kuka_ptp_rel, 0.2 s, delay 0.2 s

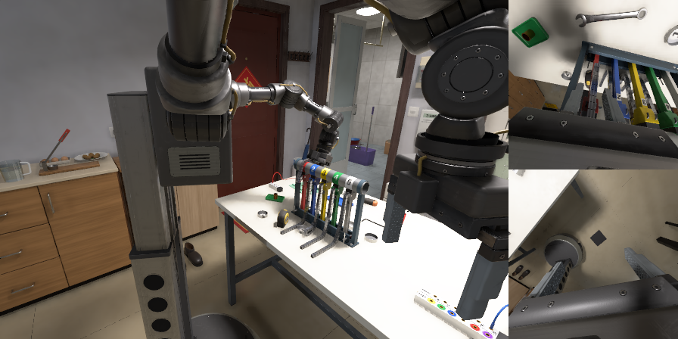R joints -4 128 -7 121 -60 26 127, 344 -531 420, 0 0 -100, 0 -100 0, 110. L joints 94 27 -130 65 -69 45 -27, 521 315 198, -43 -23 -88, 47 -88 0, 35. Torso joints 841. Base. Camera 115 -745 623, 12 94 -33, 99 -12 0

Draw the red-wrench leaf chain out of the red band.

R: PTP_REL {A1 -0.08, A2 0.01, A3 0.04, A4 -0.07, A5 0.01, A6 0.03, A7 -0.03}
L: PTP_REL {A1 -0.07, A2 -0.09, A3 -0.07, A4 -0.09, A5 0.10, A6 -0.03, A7 -0.10}
